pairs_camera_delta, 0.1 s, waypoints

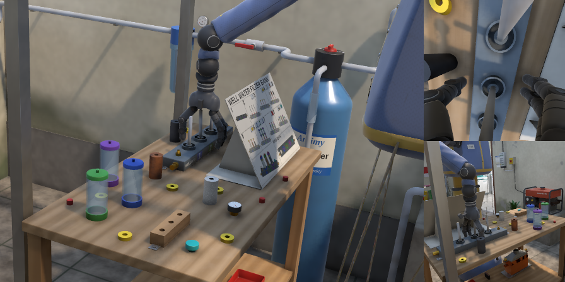R -37 -9 2184, -9 93 35, 94 19 -28, 115, tips 0 -70 177, 15 68 178, -15 68 178. Base. Camera 798, 8 -93 -35

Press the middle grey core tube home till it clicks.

position x=+4 y=+3 z=+3 rotation rx=+0.3 ry=-0.8 rz=-0.6 grip=+1 index index_x=+0 index_y=+0 index_z=+0 middle middle_x=+0 middle_y=+0 middle_z=+0 | base forward=+0 left=+0 turn_left=+0.0
